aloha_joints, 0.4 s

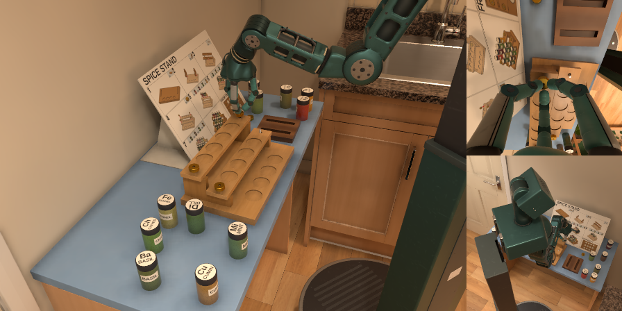R joints -49 16 95 -23 -79 -146, 399 305 138, 0 -1 -100, -97 -23 0, 10, tips 0 -12 153, 13 7 153, -12 7 153. Torso joints 829. Base. Camera -497 797 680, 73 -38 -57, -48 -88 -3
[-0.861, 0.281, 1.665, -0.400, -1.373, -2.553, 0.07, 0.000, -0.012, 0.153, 0.013, 0.007, 0.153, -0.012, 0.007, 0.153, 0.829, 0.000, 0.000, 0.000]

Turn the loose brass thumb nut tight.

[-0.867, 0.287, 1.612, -0.449, -1.362, -2.452, 0.07, 0.000, -0.012, 0.153, 0.012, 0.007, 0.153, -0.012, 0.007, 0.153, 0.829, 0.000, 0.000, 0.000]
